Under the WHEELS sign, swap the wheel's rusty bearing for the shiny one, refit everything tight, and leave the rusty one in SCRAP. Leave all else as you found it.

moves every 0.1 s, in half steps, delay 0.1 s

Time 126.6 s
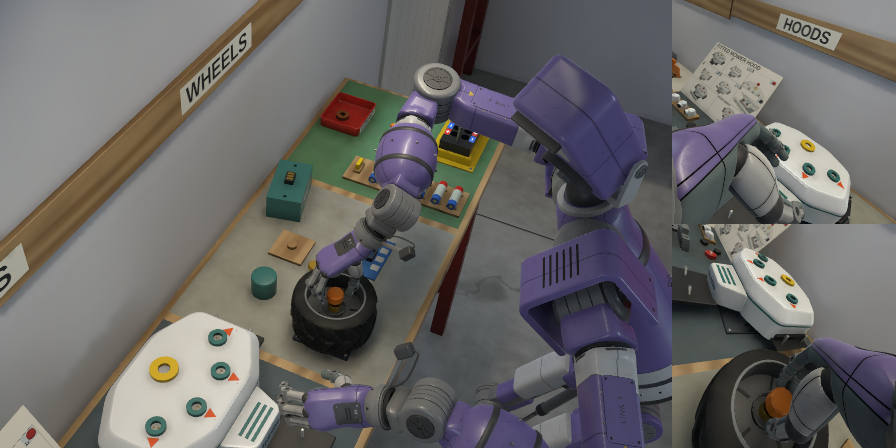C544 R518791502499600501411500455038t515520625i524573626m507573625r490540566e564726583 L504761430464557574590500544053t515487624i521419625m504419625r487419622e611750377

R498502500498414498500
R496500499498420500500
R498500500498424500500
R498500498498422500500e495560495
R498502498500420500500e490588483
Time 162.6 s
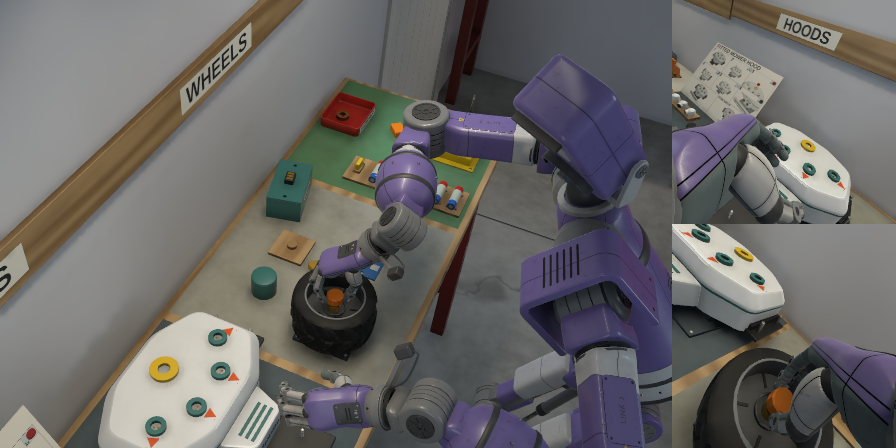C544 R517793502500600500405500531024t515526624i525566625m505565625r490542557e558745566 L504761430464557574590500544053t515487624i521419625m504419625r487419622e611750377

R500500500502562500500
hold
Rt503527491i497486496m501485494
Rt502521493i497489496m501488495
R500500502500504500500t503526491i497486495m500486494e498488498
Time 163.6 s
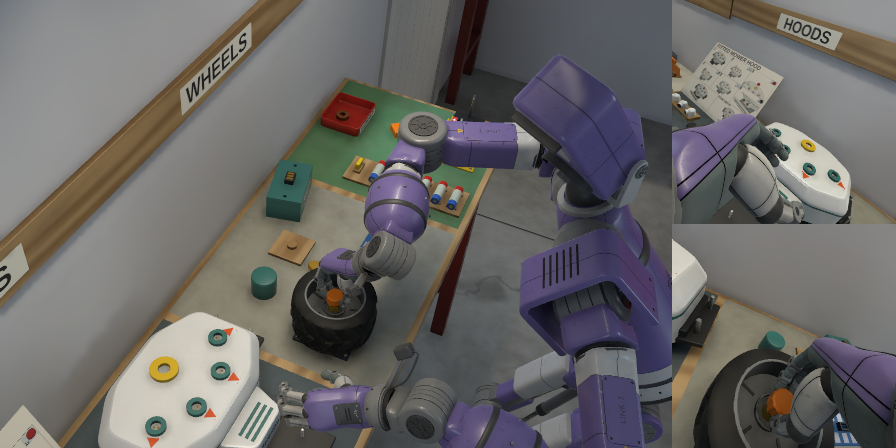C544 R517793502500600501438499579025t512525624i524565625m506566625r489543556e555737552 L504761430464557574590500544053t515487624i521419625m504419625r487419622e611750377

R502500502500540500500t507530490i497486496m500484493
R502500502500534500500t507531489i497485495m500483492
R502500502500530500500t509531489e499498478
R502500500500526500500
R502500500500524500500e500486482
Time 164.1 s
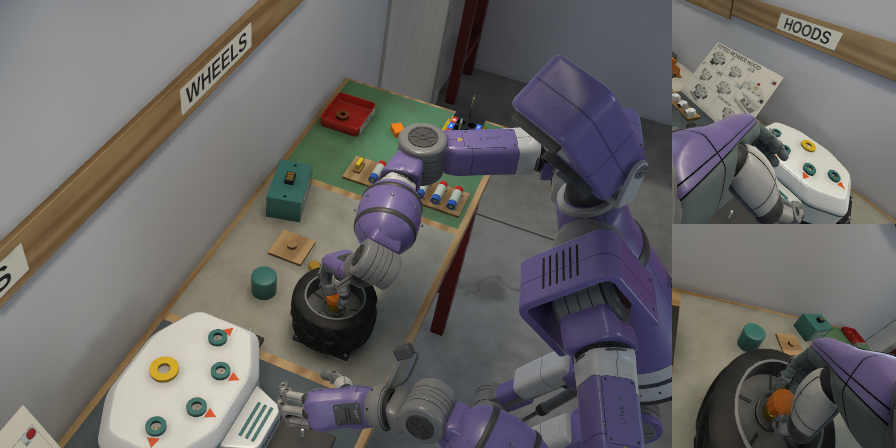C544 R517793502500600500464499593024t510526623i525564625m507566625r489543556e555738546 L503761430464557574590500544053t515487624i521419625m504419625r487419622e611750377

R502500500500518500500t511532488
R502500500500512500500
R504500501500510500500t513532488e499496492
R504500501500510500500e499492494
R502498500500510498500
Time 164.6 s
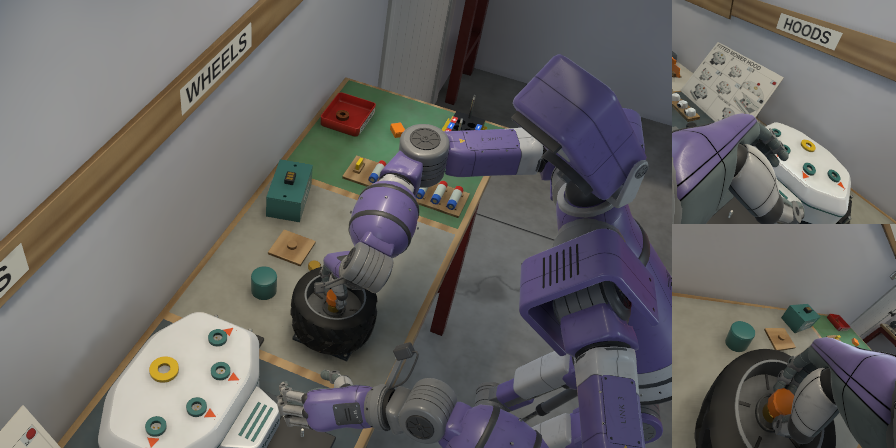C544 R517793502499600501476499597024t510526623i525564625m507566625r489543556e555736543 L504761430464557574590500544053t515487624i521419625m504419625r487419622e611750377

R502498500500510498500t514532488m498482492
R502500500500510500500
R502500500500510500500e501496494
R502500500500510500500t515532488e501492492
R502500500500510500500
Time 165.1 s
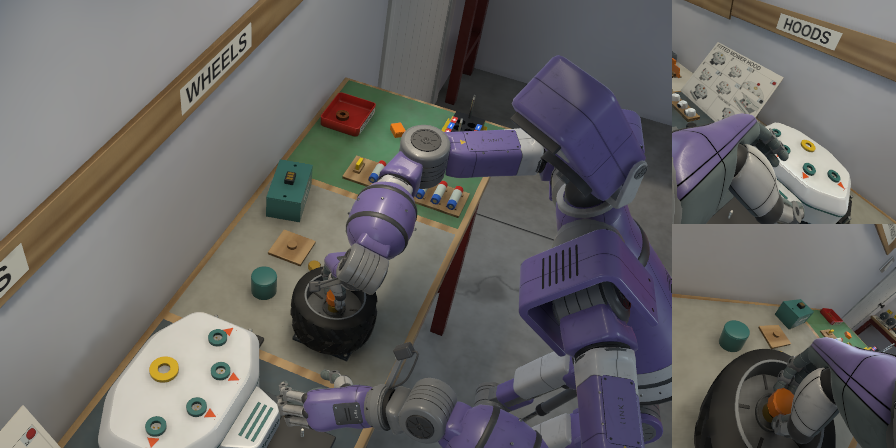C544 R517793502500600501482499598024t510526623i525564625m507566625r489543556e555736542 L504761430464557574590500544053t515487624i521419625m504419625r487419622e611750377

R502500500500510500500
R502500500500510500500t516532488
R502500500500516500500e501494490
R500500500500498500500e500500502
Rt517533487i496485495
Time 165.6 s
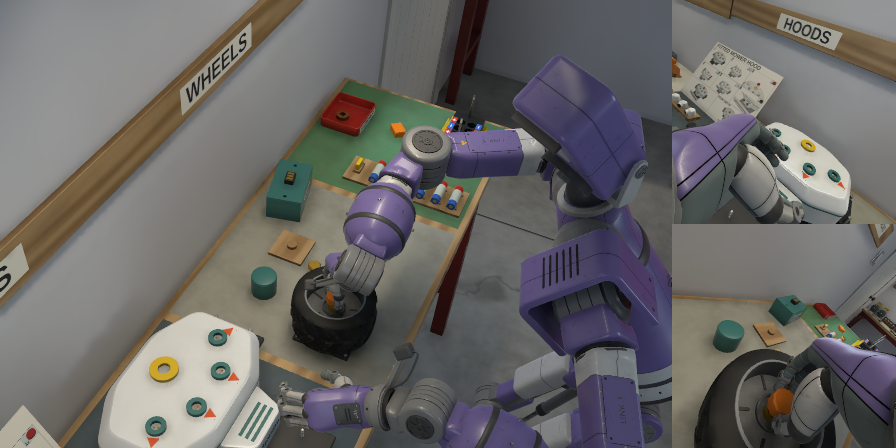C544 R517793502499600501492499600025t511526624i525565625m507566625r489543556e555734540 L504761430464557574590500544053t515487624i521419625m504419625r487419622e611750377

hold
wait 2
R500500500t509517496i498492498m499491497
R500498500t499500500i501500500m500499500
Rt500499500i500501500m500501500
Rt500499500i500501500m500502500
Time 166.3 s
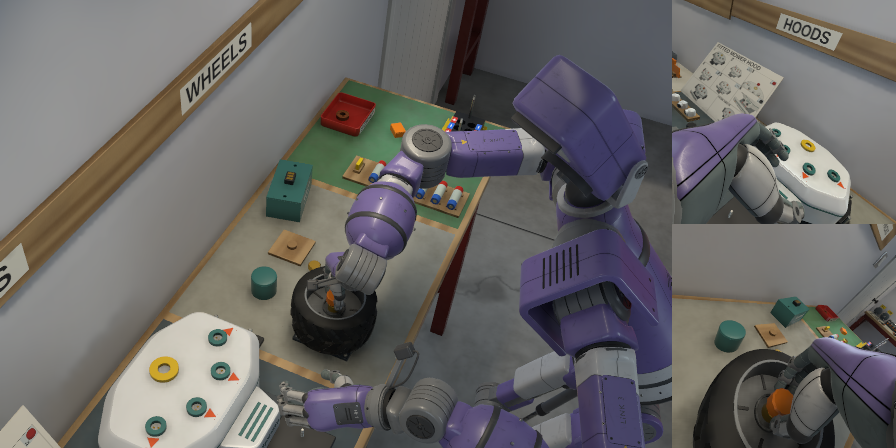C544 R517793502499600501487499599029t511523624i524567625m506567626r489543556e555735541 L504761430464557574590500544053t515487624i521419625m504419625r487419622e611750377

Rt501499500i500502500m500502500
Rt501498500i500502500m500502500
Rt502493500i500508500m500507500r500498504
Rt503489500i500513500m500512500r500499505
Rt502486500i500517500m500516499r501499505
Rt502489500m500512499r501499505
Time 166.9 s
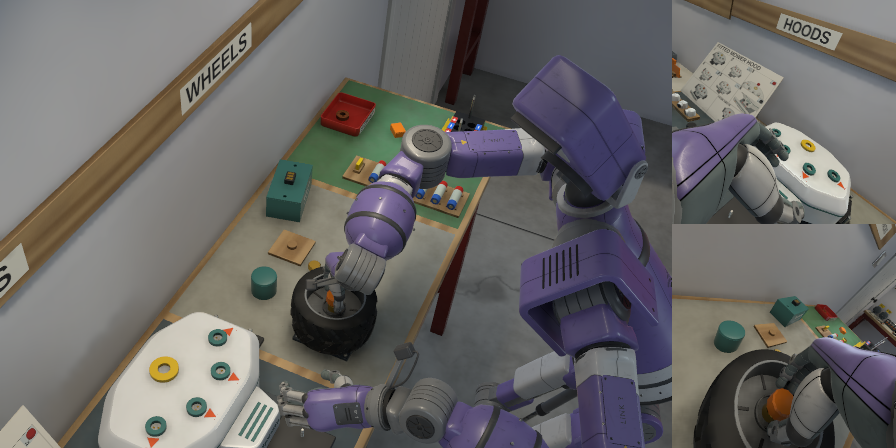C544 R517793502499600501487499599049t514514624i524578626m506578626r489542560e555735541 L504761430464557574590500544053t515487624i521419625m504419625r487419622e611750377

Rr500499505
Rm500505500r500499504
Rm500504500
Rm500504500
Rm500504501
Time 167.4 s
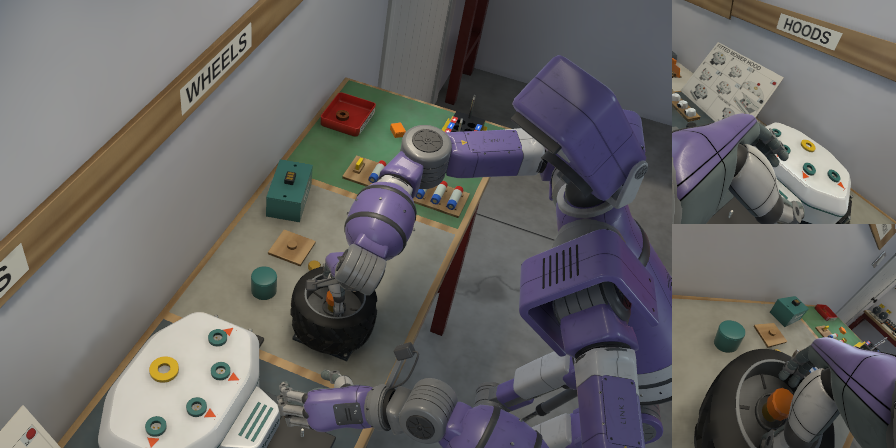C544 R517793502499600501487499599067t515505624i524587625m506587625r490540566e555735541 L504761430464557574590500544053t515487624i521419625m504419625r487419622e611750377

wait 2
R500498502m500503500
R500490502
R500476502e500476502
R498458502498496500500e501458506
R491436505498490500500m500498500e502446512
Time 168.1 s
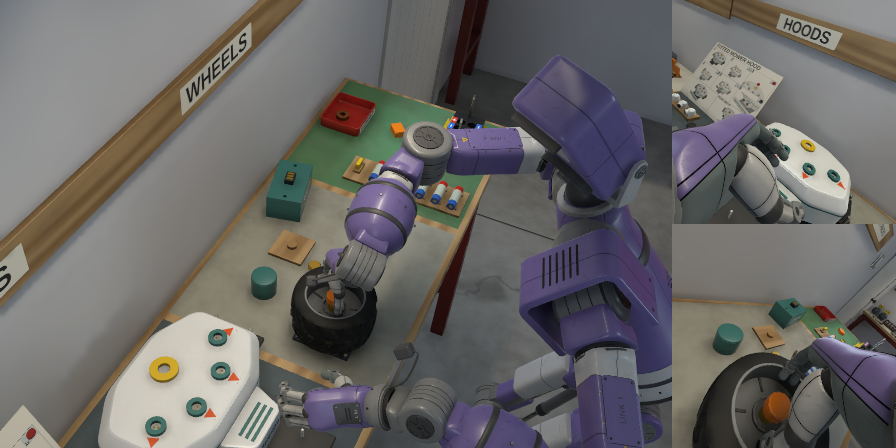C544 R517788502499600501486499599069t515505624i524587625m506590626r490540566e555730542 L504761430464557574590500544053t515487624i521419625m504419625r487419622e611750377

R473438519498474498500e503448527
R446458539498452498500e502460549
R424482553500436500500e503480567
R416496559500426500500
R414502559500422500500
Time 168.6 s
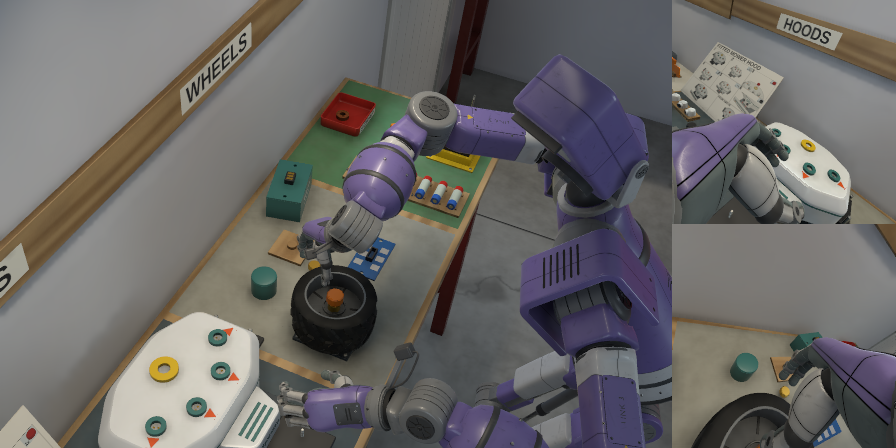C544 R503779512501600500446500584068t515505624i524587625m506588626r490540566e556722554 L504761430464557574590500544053t515487624i521419625m504419625r487419622e611750377

R411504563500420502500
R416516557500424502500
R424538553500432502500
R442560539500450502500
R467574524498470502500
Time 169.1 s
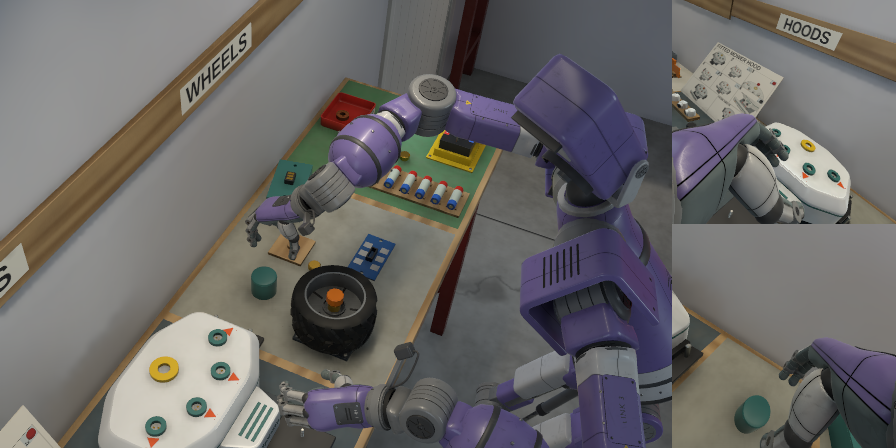C544 R484785525500600501408500539068t515505624i524587625m506588626r490540566e559727570 L504761430464557574590500544053t515487624i521419625m504419625r487419622e611750377

R485574510
R496560501
R500536500500500502500
R500516498
R500504500
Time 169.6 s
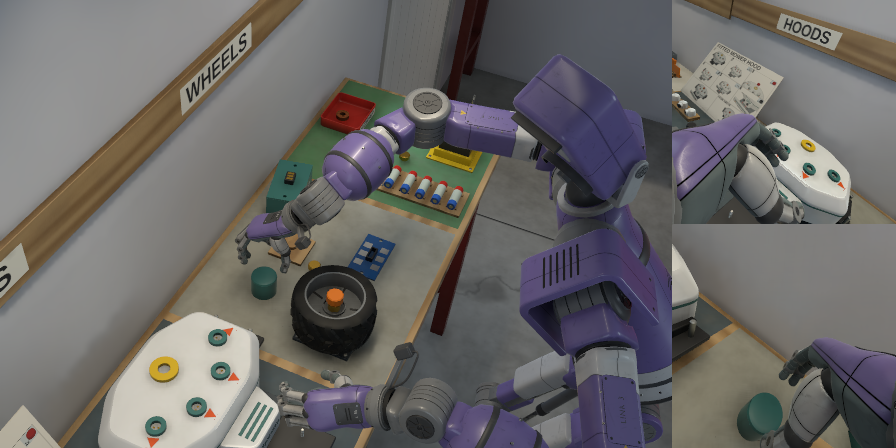C544 R482797527500600500406500533068t515505624i524587625m506588626r490540566e559735571 L504761430464557574590500544053t515487624i521419625m504419625r487419622e611750377

R500500500500500500500
hold
R500508500
R500522498
R502536498
R502544498500498498500
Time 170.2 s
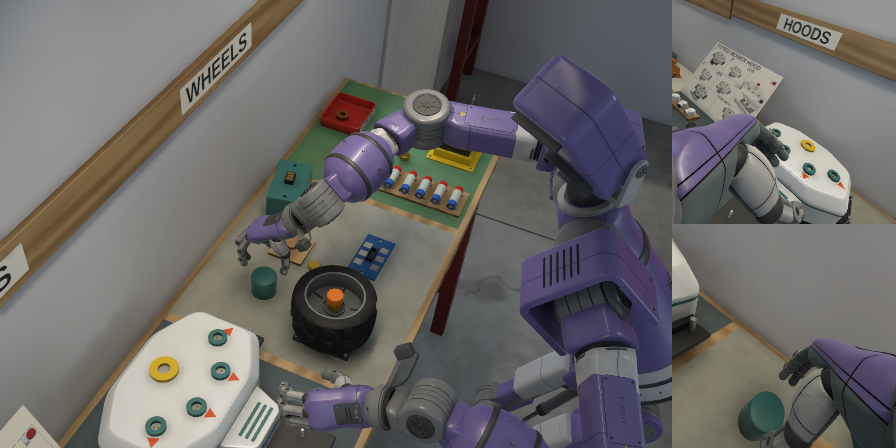C544 R482800526500600500406500533068t515505624i524587625m506588626r490540566e559737570 L504761430464557574590500544053t515487624i521419625m504419625r487419622e611750377

R500544500e499518492
R500538500
R500524500
R500512500
hold
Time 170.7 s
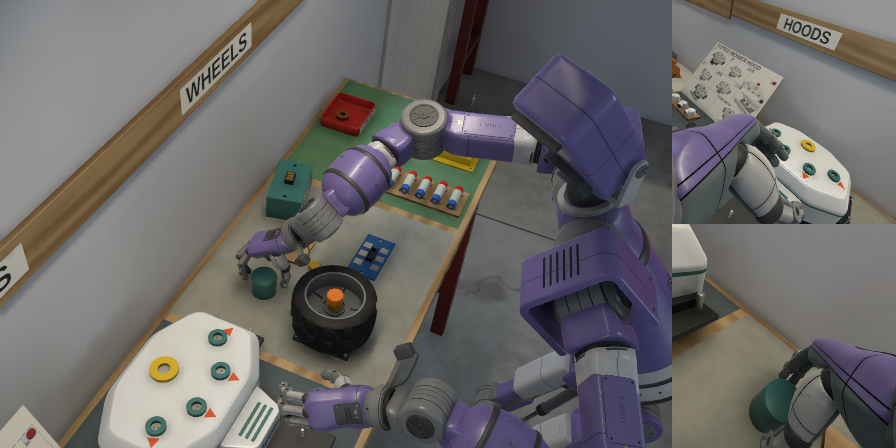C544 R482809526501600500405501532068t515505624i524587625m506588626r490540566e559741569 L504761430464557574590500544053t515487624i521419625m504419625r487419622e611750377

hold
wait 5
Rt500506501i499495500m500495500
hold
Rt500505500i500495500m500495500
Ri500495500m500495500
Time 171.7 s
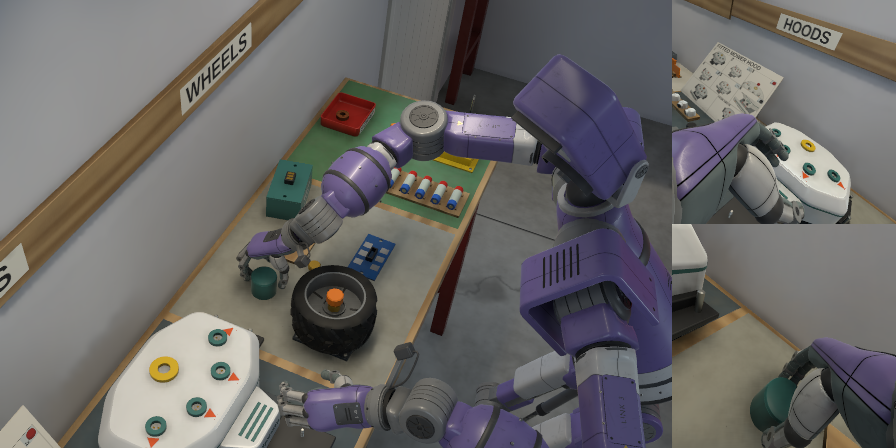C544 R482809526501600500405501532057t515511625i524582625m506583626r490540566e559741569 L504761430464557574590500544053t515487624i521419625m504419625r487419622e611750377

Rt500503500i500495500m500495500
Rt500504500i500495500m500494500
Rt500504500i500495500m500494500
Rt500499500i500500499m500494500
Rt500507499i500496499m500496498
